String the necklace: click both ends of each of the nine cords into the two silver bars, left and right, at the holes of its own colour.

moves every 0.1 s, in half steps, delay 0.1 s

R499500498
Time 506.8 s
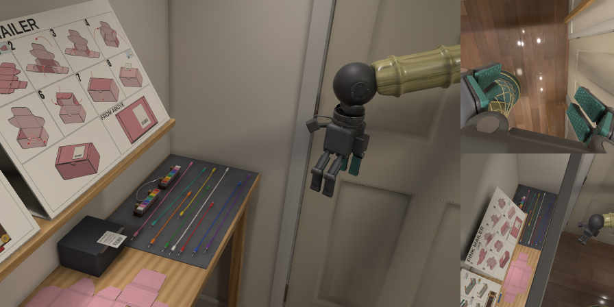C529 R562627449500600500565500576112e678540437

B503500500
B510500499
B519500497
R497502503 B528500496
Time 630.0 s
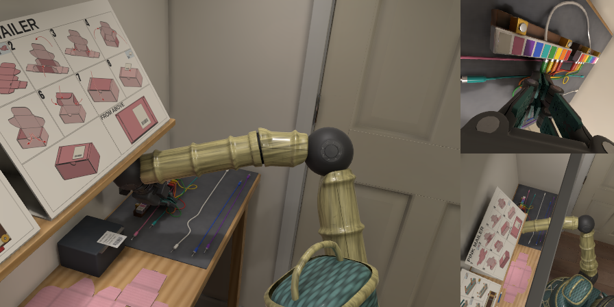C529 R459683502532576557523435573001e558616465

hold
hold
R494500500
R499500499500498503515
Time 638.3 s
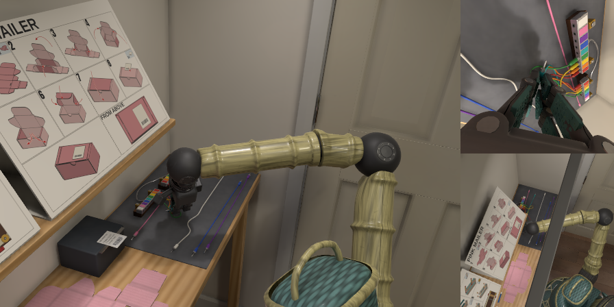C529 R470680494495583555474445580006e592623478

R487504507524564504500e410466457
R476506507514568500500e391468452
R468506510507566499500e385478457
R461508515501548499500e402484460
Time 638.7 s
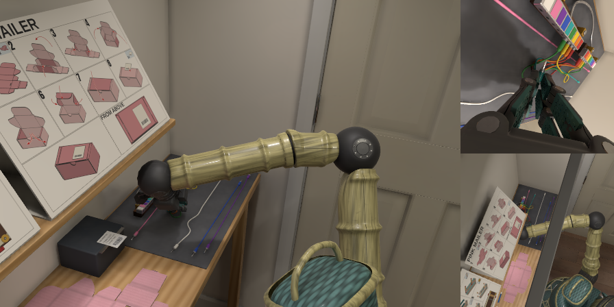C529 R466681496523576561514436575006e571617469

R463508515500528500500e429492472
R472506512
R480506509500502500500
R484502504
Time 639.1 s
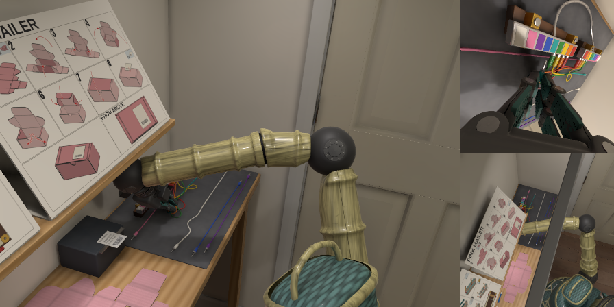C529 R460683499531576557524436573006e560617465

R486500503
R489500503
R489500503
hold
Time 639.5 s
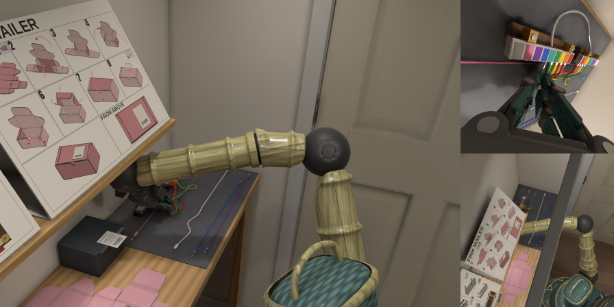C529 R457683499531576557523436573006e557617465

hold
hold
R494500500
R493500501
hold
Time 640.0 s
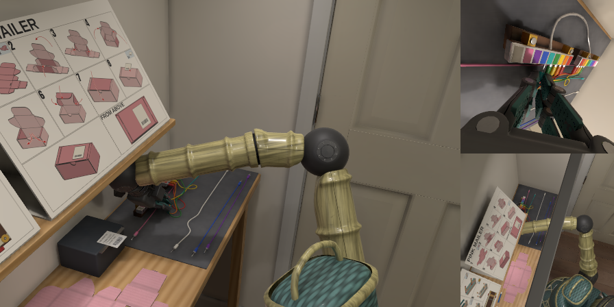C529 R456683500531576557523436573006e556617465

R500500500500500500510
R501500499500500500507
hold
hold
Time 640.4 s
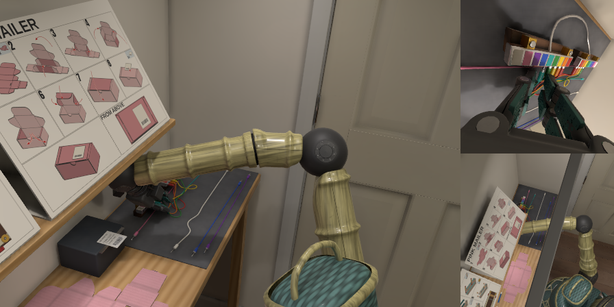C529 R456683500531576557523436573015e556617465

R503500500
R517500494
R530500490e530496504
R524498493
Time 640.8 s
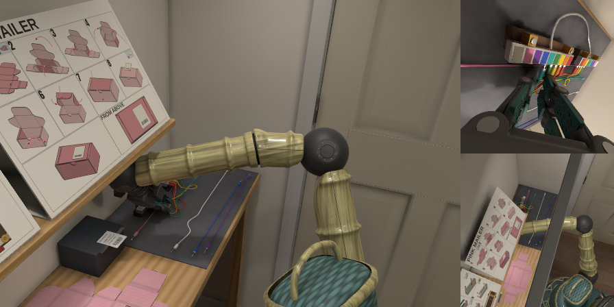C529 R459683499531576557523436573013e560616465

hold
R500500500500500500500
R500500500500500500487
hold
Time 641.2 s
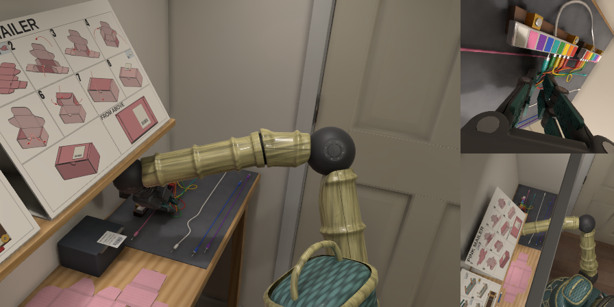C529 R461683498531576557523436573013e561616466

hold
hold
hold
R494500500
R489500503
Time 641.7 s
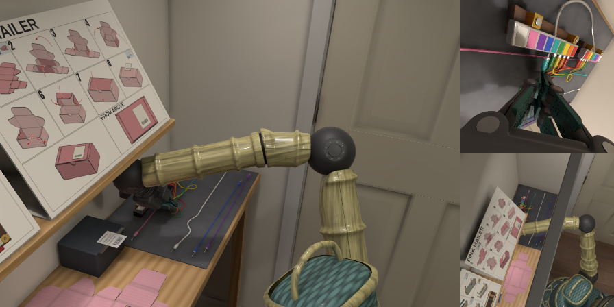C529 R461683498531576557523436573002e561616465

R484500504
R484500504
R486500503
R486498503
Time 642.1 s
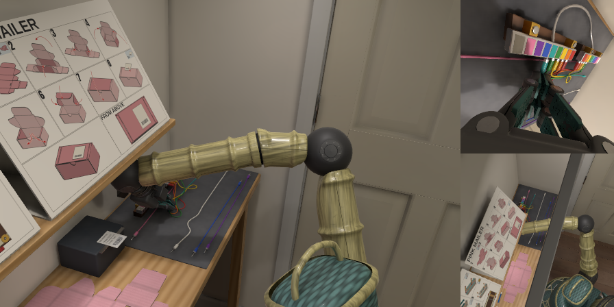C529 R458683499532576557523436573002e558617465

hold
hold
R494500500
R499500499503498503515
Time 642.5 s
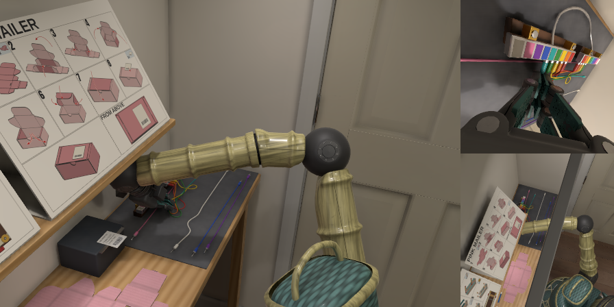C529 R458683499532576556523436573002e557617465

R499498499
hold
hold
R500498500
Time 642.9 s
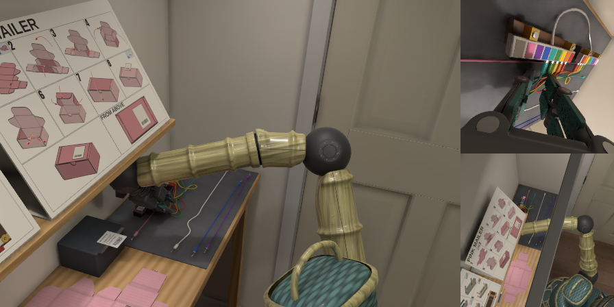C529 R458683499531576557523435572021e558616465

R500488494
R500478489500500500533e506498497
R501472484
R504474487
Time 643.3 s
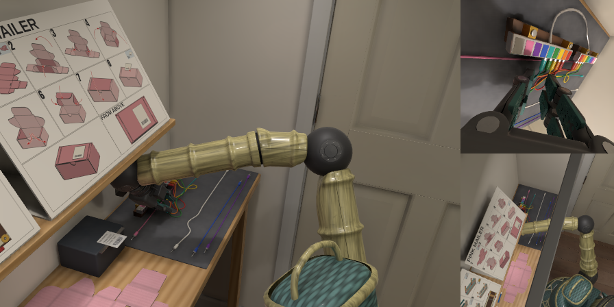C529 R458680497531576558523435573031e559616464

R501482490
hold
hold
hold
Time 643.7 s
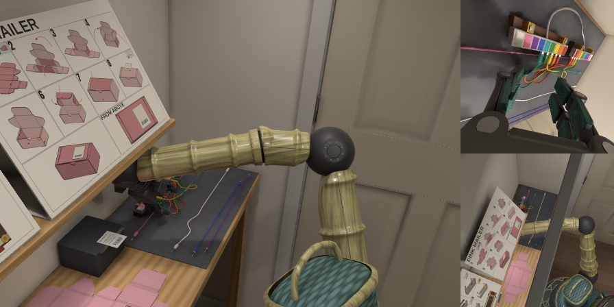C529 R458677496531576557523435573054e559615463

hold
hold
R524496504504500499500
R551492508507502496500
R579486513510504496500e562488497
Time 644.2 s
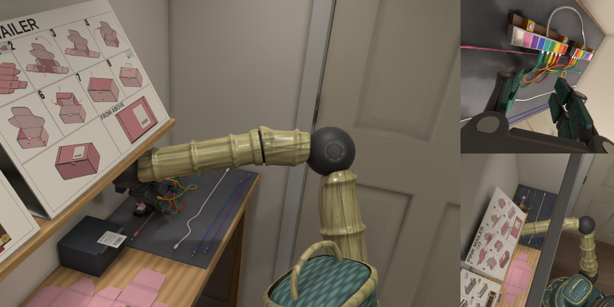C529 R460677496532575558523434572054e561615462

R592486523511508497500e576492502
R591486544504518504500e574502513
R571490561493526513500e561514529
R535500576479536524500e540530550
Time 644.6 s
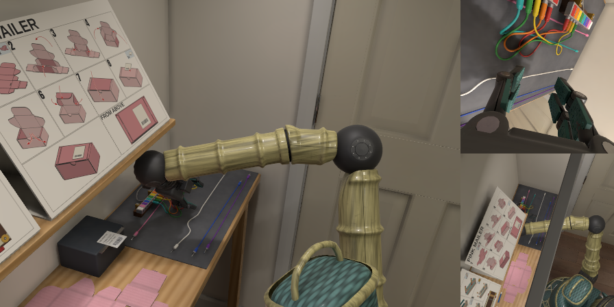C529 R479674502536571560528430566054e576613463

R505506581469544537500e522542566
R487512577464546543500e515546568
R485510569464546543500e513546564
R487508565465546539500e512546559
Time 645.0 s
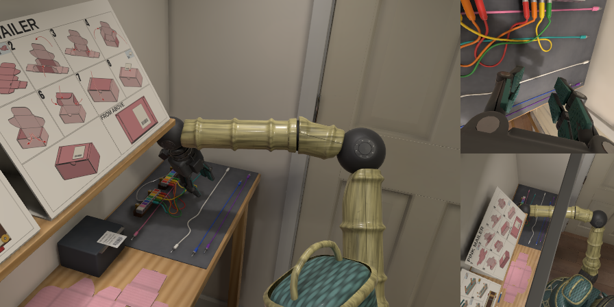C529 R482675521528592528567461563054e583624479

R489506565466548534500e510546555
R501502562473552527500e510538541
R512498559480554517500e509524525
R526494548492552506500e507508510
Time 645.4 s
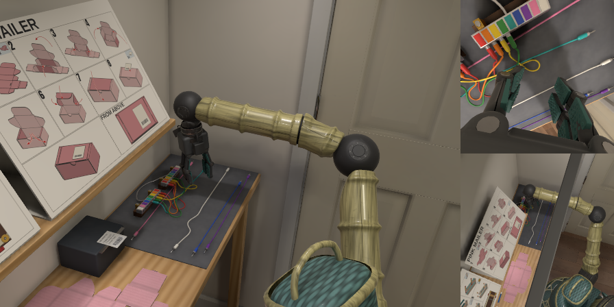C529 R481677535510599498593491536054e585632488

R534492539501552496500e507496496
R536492535507552496500
R526496542506554500500
R498508551500556508500
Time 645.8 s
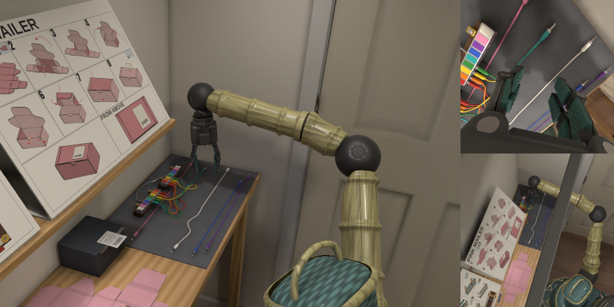C529 R488675544508600495600492497054e587631487

R471520555496556516500e478518520
R462524550494544514500e473522524
R468518536493530510500e475518520
R479508516496516504500e485510510
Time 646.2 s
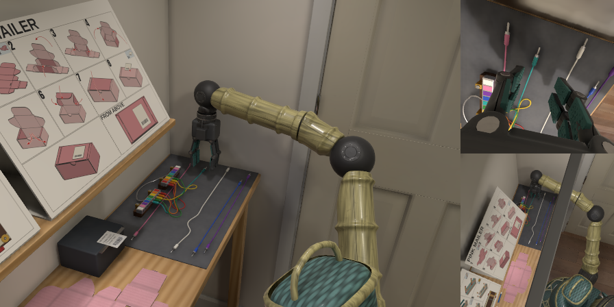C529 R483679555497599490592499461054e581634491

hold
hold
hold
R500508494501492501460
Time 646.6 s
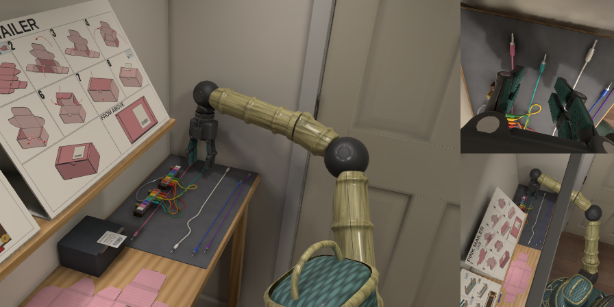C529 R481680557495599489590500457054e580635492

R503516489501488501500
R504520490500490500500
R501520496500494500500
R499522499
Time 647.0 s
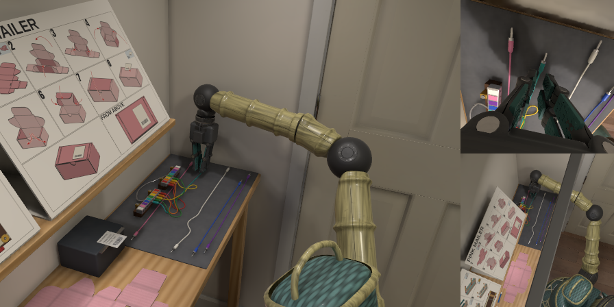C529 R482683555495599489593500463014e583635492

R499520499
R500514497
R501510499
hold
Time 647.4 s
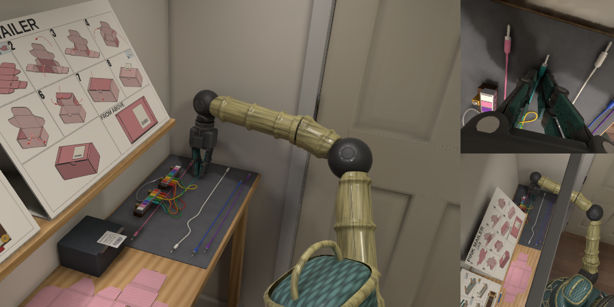C529 R482687555495599489593500463014e583636493

hold
R500502500500500500486
hold
hold
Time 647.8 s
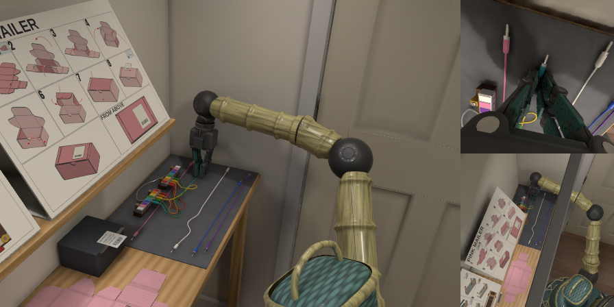C529 R482687555495599489593501464007e583636493

hold
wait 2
R499484493501492501500
R500466486501482504500
R501460476503462511500e531508505
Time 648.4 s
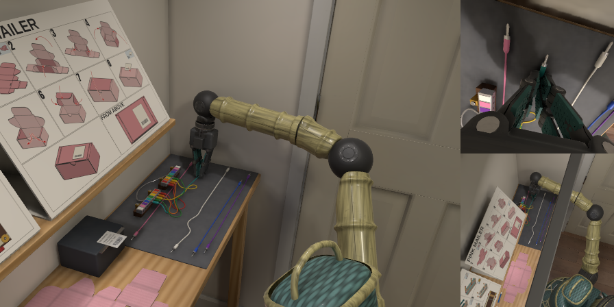C529 R482686554495599489595501468006e584635492

R503470469503444520500
R505482469500438523500
R504486467497436523500
R500492472496434521500
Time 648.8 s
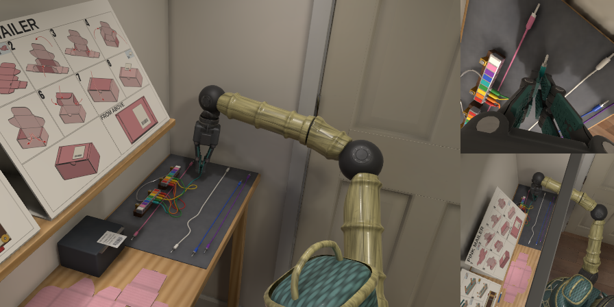C529 R482680548486598487598515508006e594640496

R498496476493436521500e523544534
R497498477490436521500
R498500482487436519500
R493502482486434517500
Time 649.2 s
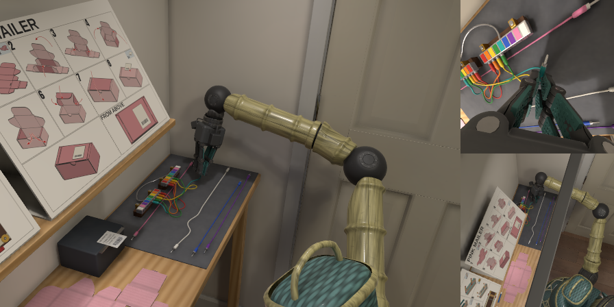C529 R482679543480595475583530547006e597647501

R489506483485434516500
R484510487482436513500e449540532
R480512489482438510500e437538530
R479514493485454507500
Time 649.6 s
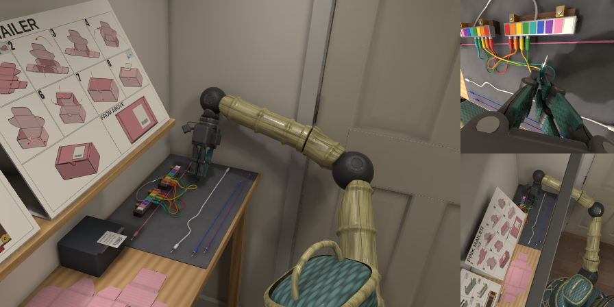C529 R480680540486589456547545576006e590654507

R477512495490470504500
R480510500496486501500
R482506502
R484500504
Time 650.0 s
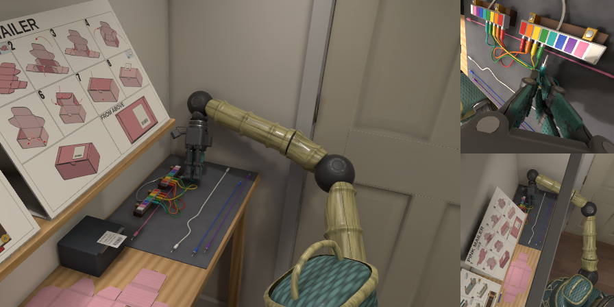C529 R475683539495584446525553581006e579659510

R486500503
R487500502
R489500503
hold
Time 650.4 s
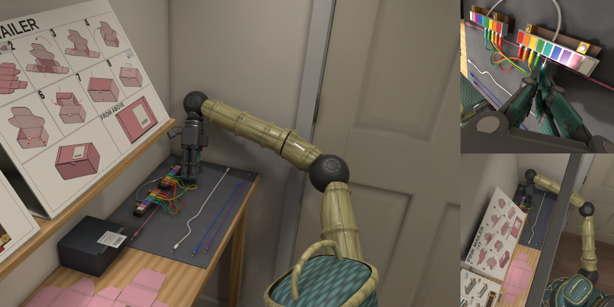C529 R473683540496584446526553581006e576659510

hold
R497500500
hold
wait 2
R496498501
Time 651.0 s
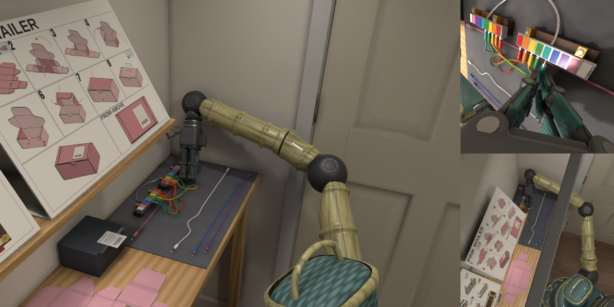C529 R472683540496584446526553581006e575659510

hold
R497500500501500501510
R497500500501500501507
hold
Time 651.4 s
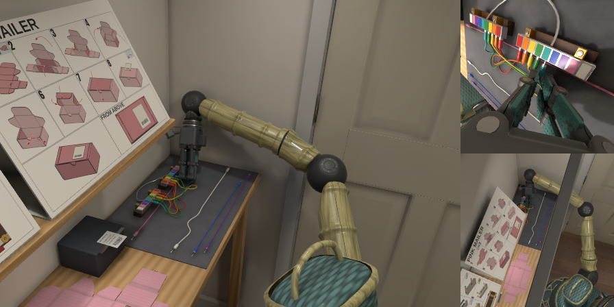C529 R472683540496584446525553581014e575659510

hold
R501498499
R511498494
R520500491
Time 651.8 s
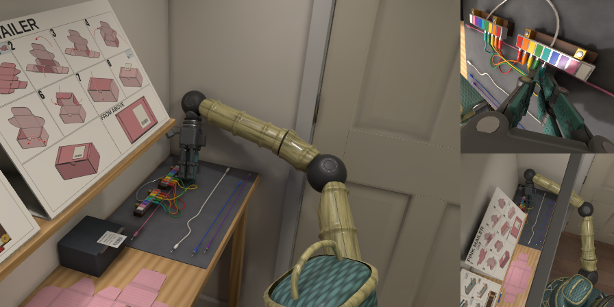C529 R472683540496584447525553581013e576658510

R517500494
hold
hold
R500498500500500500487
hold
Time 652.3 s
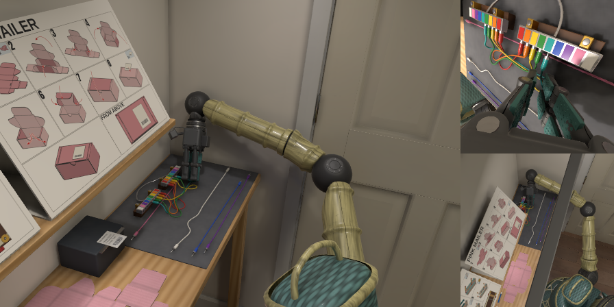C529 R474683539495584447525553581013e578658510

hold
hold
hold
R494500500
